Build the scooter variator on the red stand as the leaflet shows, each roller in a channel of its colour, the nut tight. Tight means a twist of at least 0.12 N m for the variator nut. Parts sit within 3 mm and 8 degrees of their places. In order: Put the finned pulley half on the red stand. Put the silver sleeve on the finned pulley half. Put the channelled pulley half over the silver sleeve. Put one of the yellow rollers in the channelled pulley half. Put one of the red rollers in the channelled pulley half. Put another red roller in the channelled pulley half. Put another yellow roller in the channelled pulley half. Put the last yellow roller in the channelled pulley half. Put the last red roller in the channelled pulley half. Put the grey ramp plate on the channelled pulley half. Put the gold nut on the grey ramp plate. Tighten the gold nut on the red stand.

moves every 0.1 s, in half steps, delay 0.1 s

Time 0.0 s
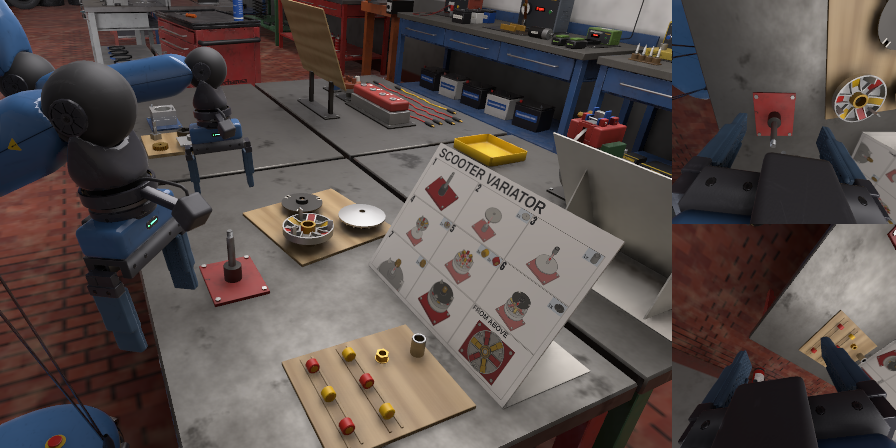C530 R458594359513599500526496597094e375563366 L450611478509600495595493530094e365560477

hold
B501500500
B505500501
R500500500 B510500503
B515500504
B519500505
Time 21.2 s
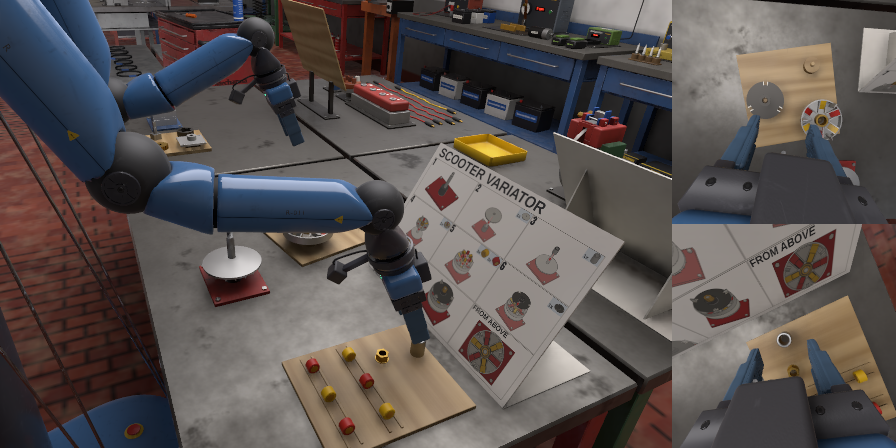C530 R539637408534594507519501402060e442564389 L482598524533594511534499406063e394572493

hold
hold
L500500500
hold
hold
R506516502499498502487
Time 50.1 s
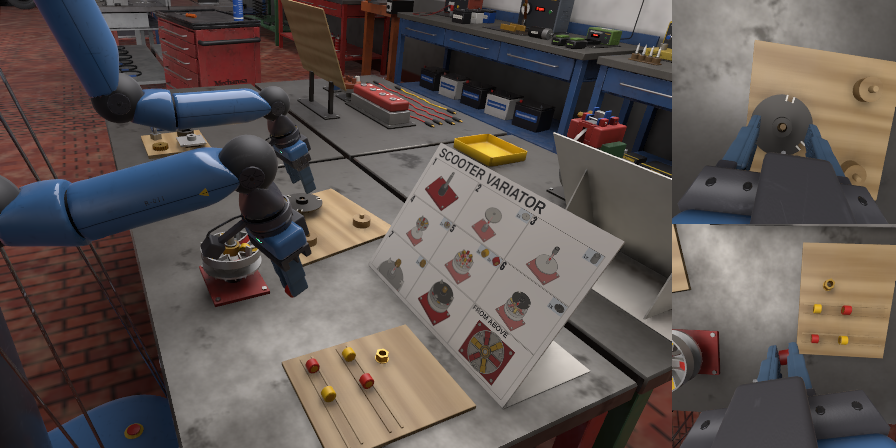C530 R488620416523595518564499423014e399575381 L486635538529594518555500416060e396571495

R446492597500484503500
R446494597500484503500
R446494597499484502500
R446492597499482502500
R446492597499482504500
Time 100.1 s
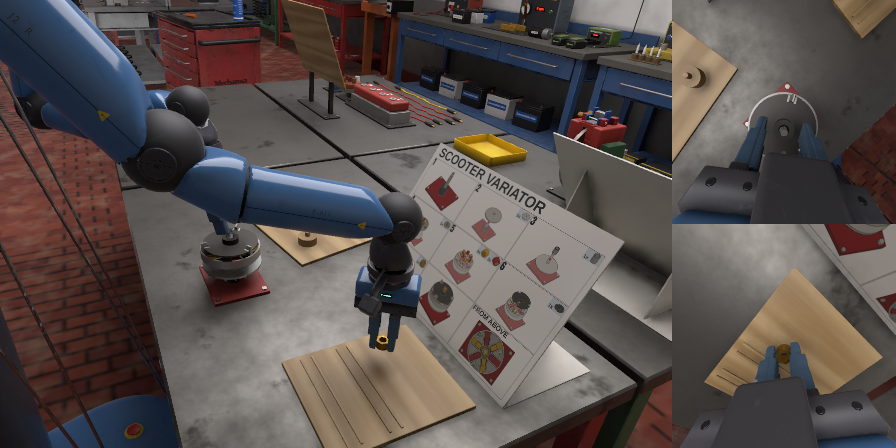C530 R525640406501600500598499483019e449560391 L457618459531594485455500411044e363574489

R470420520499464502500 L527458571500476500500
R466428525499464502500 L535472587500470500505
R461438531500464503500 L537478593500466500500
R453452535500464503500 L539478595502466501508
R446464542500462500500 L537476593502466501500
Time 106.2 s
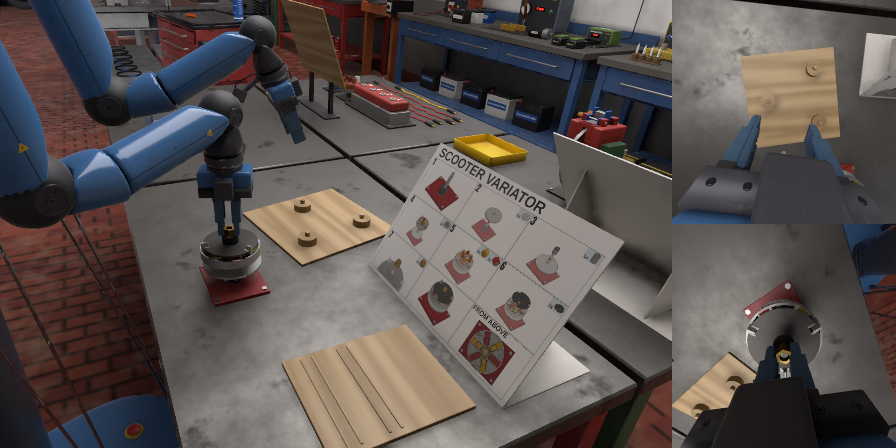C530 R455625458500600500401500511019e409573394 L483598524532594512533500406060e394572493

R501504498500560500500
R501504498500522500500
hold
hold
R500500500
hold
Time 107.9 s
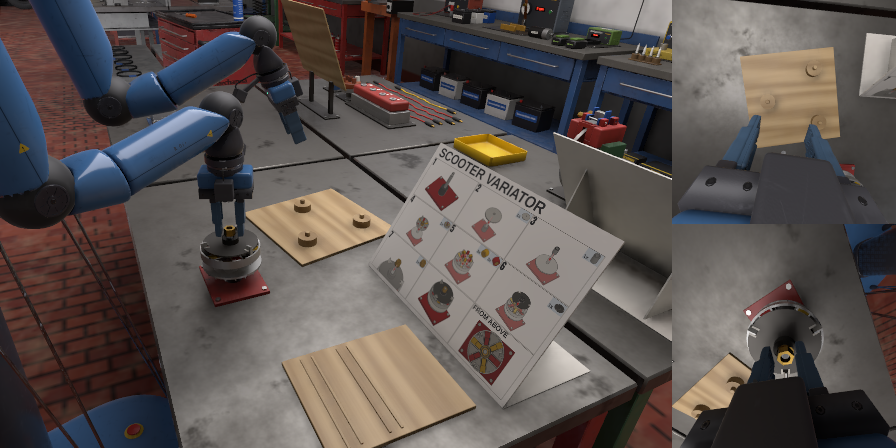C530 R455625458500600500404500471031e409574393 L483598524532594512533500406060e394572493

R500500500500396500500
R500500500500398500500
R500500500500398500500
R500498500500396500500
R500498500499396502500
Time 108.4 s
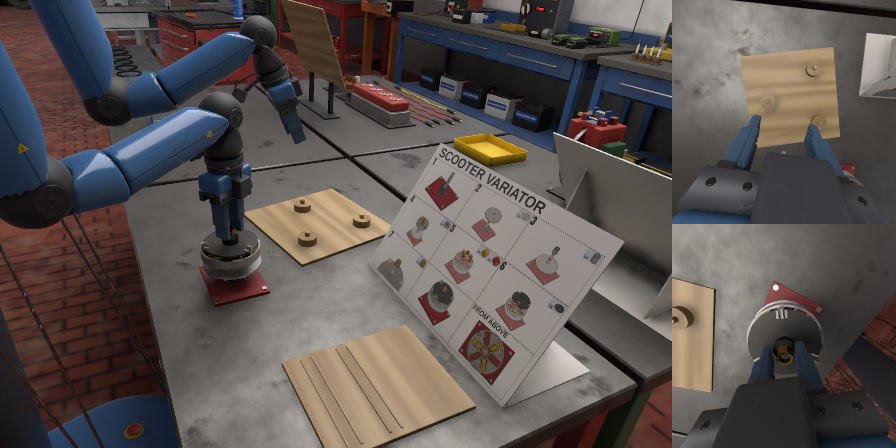C530 R455625458500600500472500404031e409574393 L483598524532594512533500406060e394572493

R498500499499398502500
R500500500500398500500
R500500500500396500500
R500500500500396500500
R500500500500398500500
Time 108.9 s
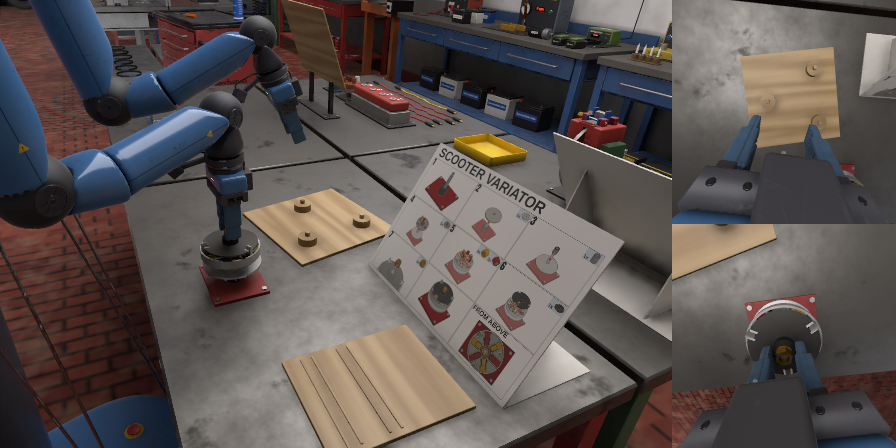C530 R455625458500600500566500425031e409573394 L483598524532594512533500406060e394572493

R500500500500398500500
R500500500500396500500
R500498500500396500500
R498498499500398500500
R498500499500398500500
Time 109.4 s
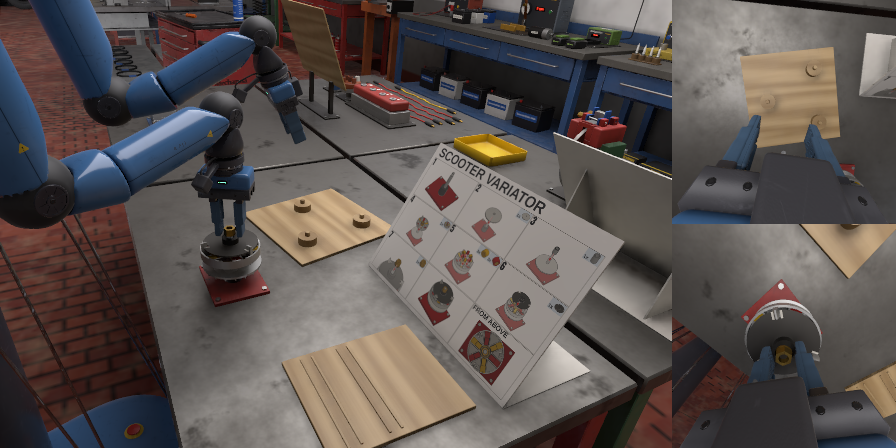C530 R455625458500600500599500514031e409574393 L483598524532594512533500406060e394572493

R500500500500396500500
R500500500500396500500
R500500500500398500500
R500500500500398500500
R500498500500396500500
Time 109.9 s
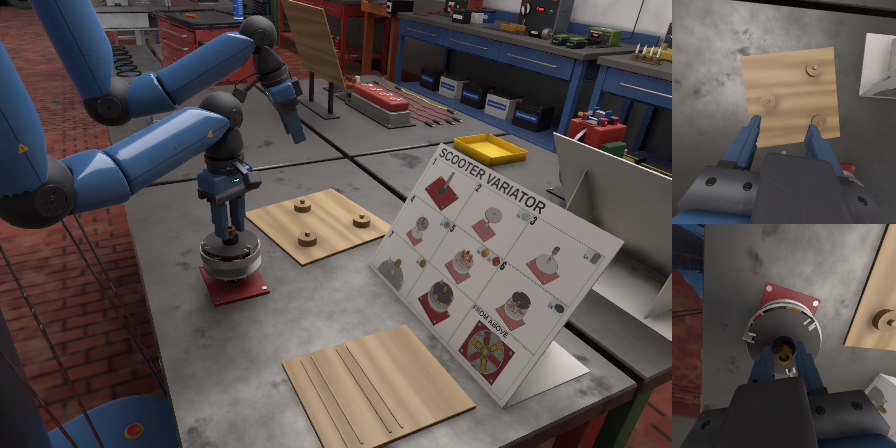C530 R455625458500600500543500590031e409573394 L483598524532594512533500406060e394572493

R500498500500404500482
R500500500500440500500
R500500500500476500500
R500500500500496500500
R500500500500510500500
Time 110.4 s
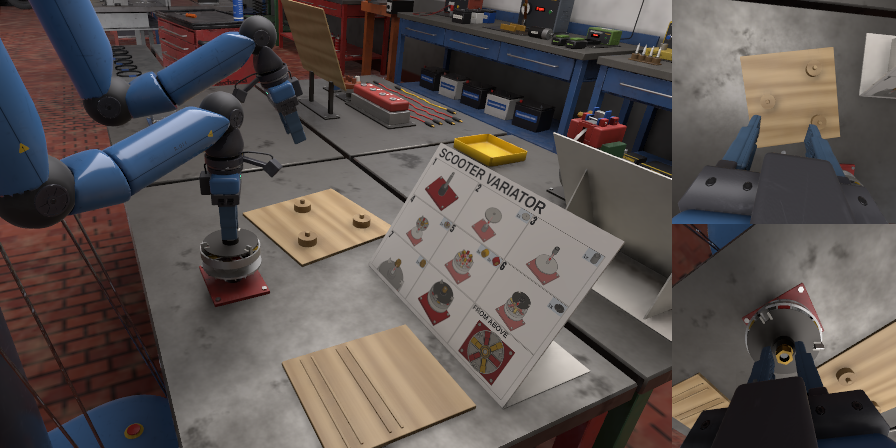C530 R455625458500600500486500599019e409573394 L483598524532594512533500406060e394572493

R498500499500548500500
R498500499500586500500
R498500499500602500493
R500500500500604500500
R499500502500604500504
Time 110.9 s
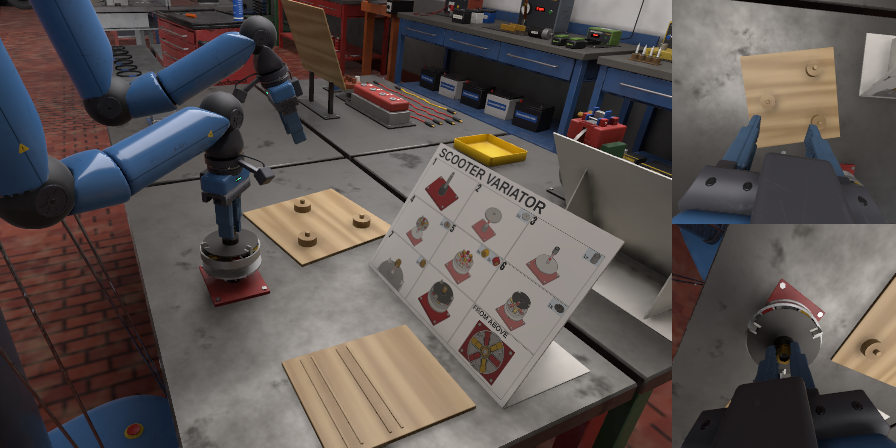C530 R455625458500600500540500592019e409574393 L483598524532594512533500406060e394572493

R499500502500604500500
R499500502500604500500
R499500502500604500500
R500500503500604500500
R502500501500604500500
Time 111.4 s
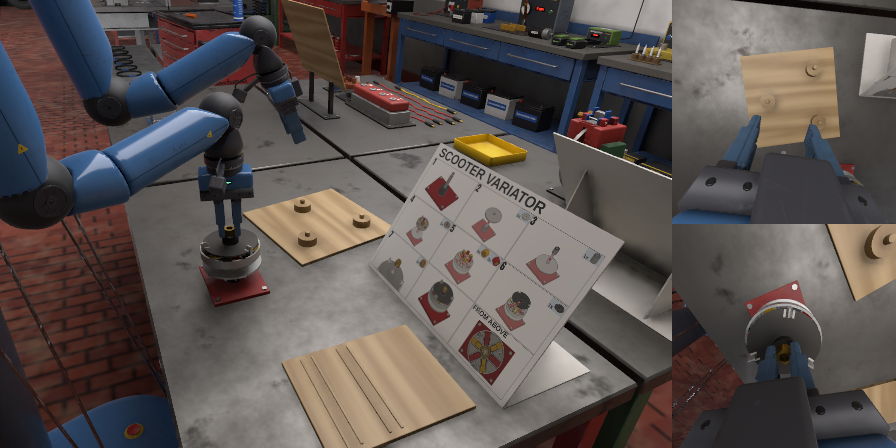C530 R455625458500600500600500505019e409574393 L483598524532594512533500406060e394572493

R502500501500604500500
R502500501500604500500
R502500501500604500500
R502500501500604500500
R502500501498604499500
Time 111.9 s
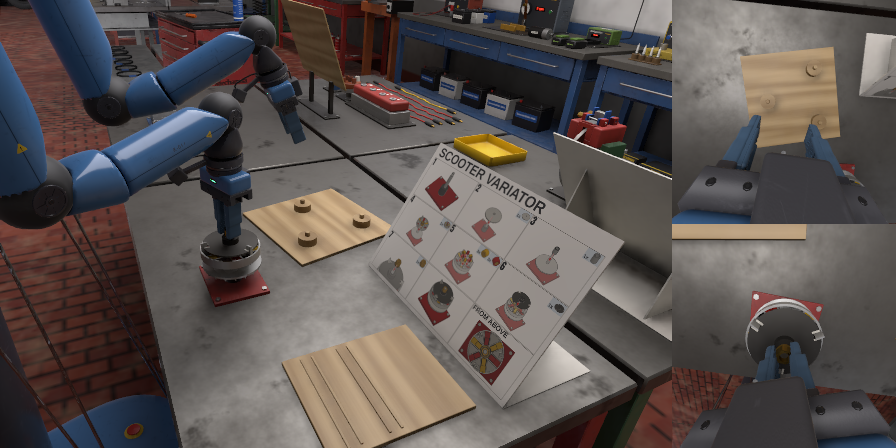C530 R455625458500600500566500425019e409574393 L483598524532594512533500406060e394572493

R502500501498604499500
R503500500500604500500
R503500500500604500500
R503500500500604500500
R503500500500604500500
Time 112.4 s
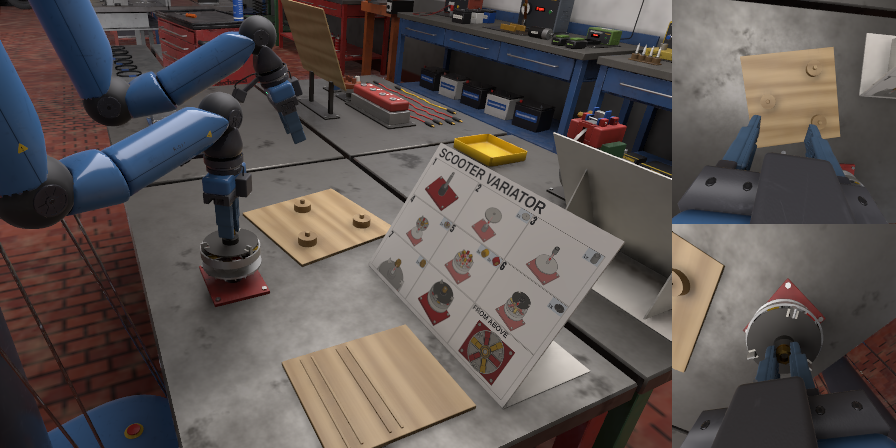C530 R455625458500600500472500404019e409574393 L483598524532594512533500406060e394572493

R503500500498604499500
R503500500498604499500
R501500498500604500500
R501500498500604500500
R501500498498604499500
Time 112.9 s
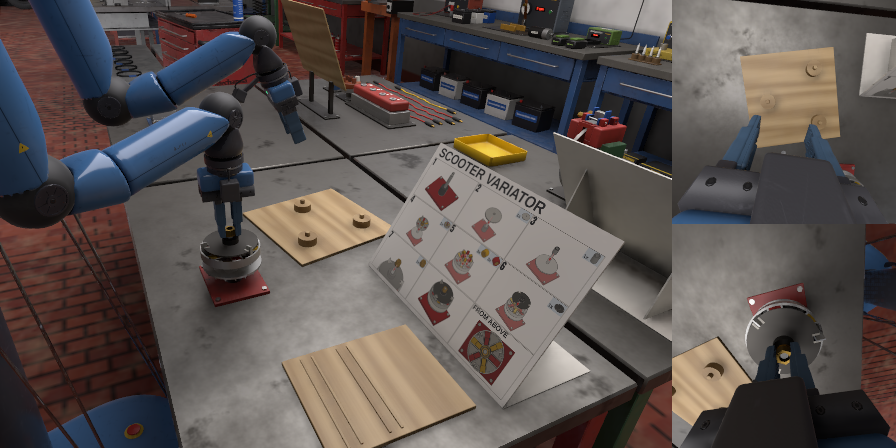C530 R455625458500600500402500481019e409573394 L483598524532594512533500406060e394572493

R501500498498596499500
R501500498500560500500
hold
hold
R500500497500500500500
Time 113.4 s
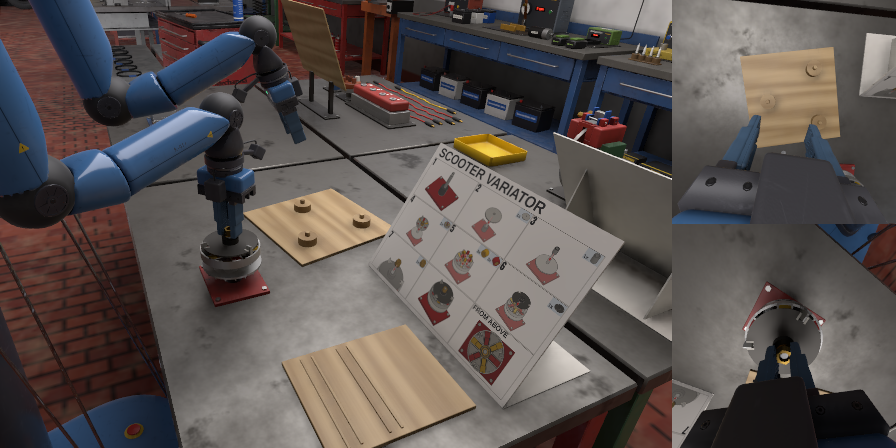C530 R455625458500600500407500537019e409573394 L483598524532594512533500406060e394572493

hold
R500500497500500500512
R500500497500498500500
R500500497500496500500
R500500497500494500500
R500498500500486500500
R500498500500452500500
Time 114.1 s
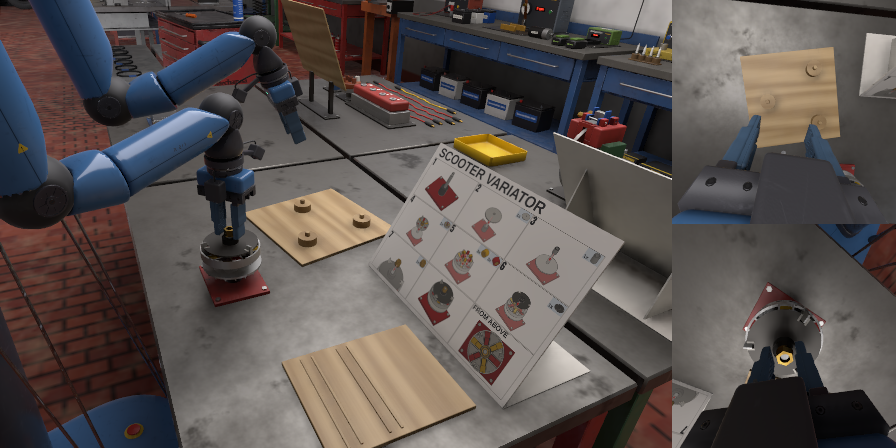C530 R455626458500600500406500534031e409574393 L483598524532594512533500406060e394572493

R500500500500416500500
R500500500500400500500
R499500502500398500500
R500500500500398500500
R500500500500396500500
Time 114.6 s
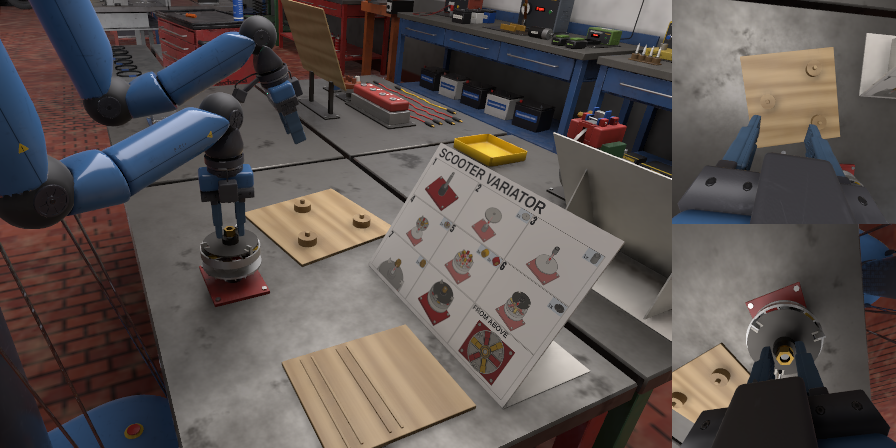C530 R455626458500600500412500453031e409574393 L483598524532594512533500406060e394572493

R500498500500396500500
R500498500500398500500
R500500500500396500500
R500500500500396500500
R500500500500398500500
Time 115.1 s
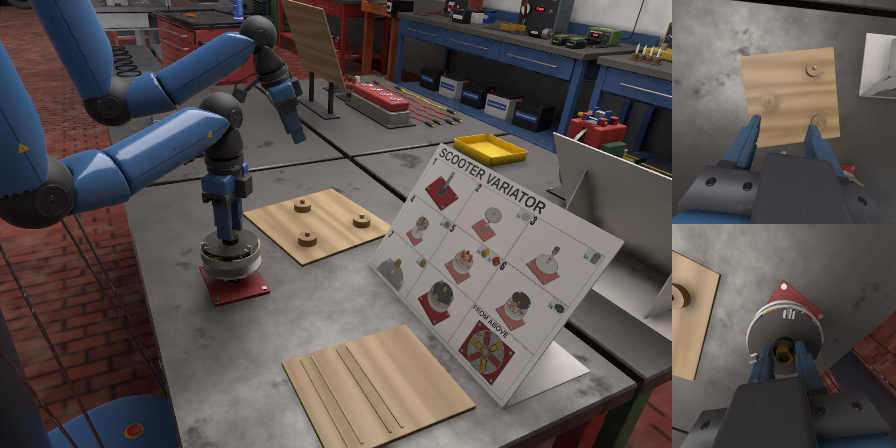C530 R455625458500600500492500400031e409574393 L483598524532594512533500406060e394572493

R500500500500398500500
R498500499500396500500
R498500499500396500500
R500498500500396500500
R500498500500396500500
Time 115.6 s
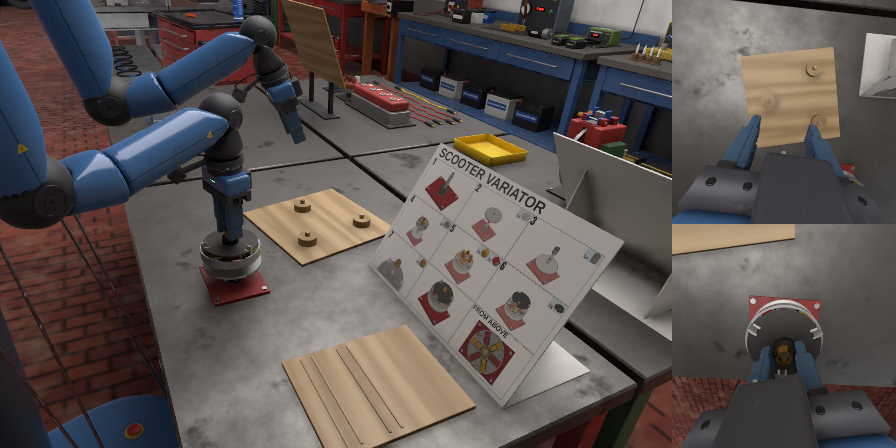C530 R455626458500600500579500439031e409574393 L483598524532594512533500406060e394572493

R500500500500398500500
R500500500500398500500
R500500500500398500500
R500500500498398499500
R500500500498396499500
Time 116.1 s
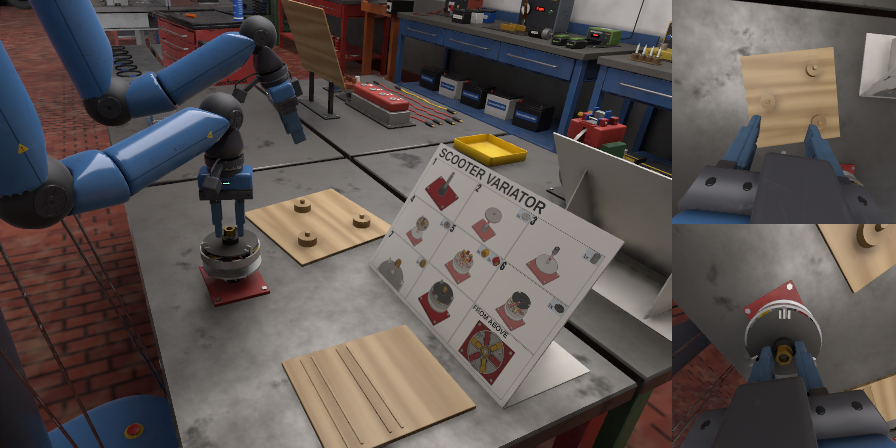C530 R455626458500600500595500532031e409574393 L483598524532594512533500406060e394572493

R500498500500396500500
R500498500500398500500
R500500500500398500500
R498500499500396500500
R500500500500404500482
